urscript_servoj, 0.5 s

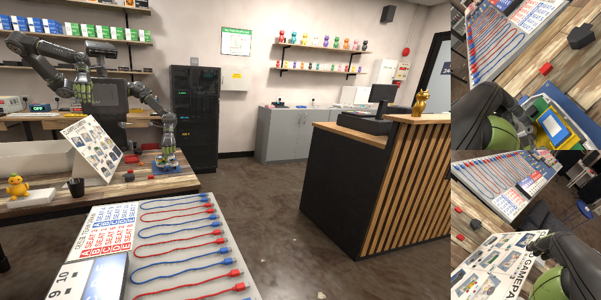R joints 142 24 -114 116 95 -69 88, 424 -44 1106, 0 0 -100, 100 0 0, 96, tips 15 -12 123, 21 106 124, 4 106 125, -13 107 122, -28 104 102. L joints 39 37 -26 79 45 -67 1, 598 307 805, -1 0 -100, -97 24 1, 1, tips 13 -35 124, 16 -57 124, 7 -43 71, -9 -40 63, -21 -40 57. Torso joints 380. Base. Camera 1747 138 1244, -86 40 -32, 41 91 4
servoj([2.4803, 0.4212, -1.9858, 2.0179, 1.6650, -1.1972, 1.5282]) # right
rq_move(0) # right
set_thumb([0.015, -0.012, 0.123]) # right
set_index([0.021, 0.106, 0.124]) # right
set_middle([0.004, 0.106, 0.125]) # right
set_ring([-0.013, 0.107, 0.122]) # right
set_little([-0.028, 0.104, 0.102]) # right
servoj([0.6804, 0.6397, -0.4609, 1.3841, 0.7882, -1.1699, 0.0097]) # left
rq_move(253) # left
set_thumb([0.013, -0.035, 0.124]) # left
set_index([0.016, -0.057, 0.124]) # left
set_middle([0.007, -0.043, 0.071]) # left
set_ring([-0.009, -0.040, 0.063]) # left
set_little([-0.021, -0.040, 0.057]) # left
set_torso([0.380])
set_base([0.000, 0.000, 0.0000])

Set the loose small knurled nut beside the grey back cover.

servoj([0.6570, 0.5307, -0.4586, 1.4878, 0.3066, -1.3961, 0.6974]) # left
rq_move(255) # left
set_thumb([0.018, -0.058, 0.115]) # left
set_index([0.020, -0.036, 0.115]) # left
set_middle([0.007, -0.044, 0.066]) # left
set_ring([-0.009, -0.040, 0.058]) # left
set_little([-0.021, -0.041, 0.053]) # left
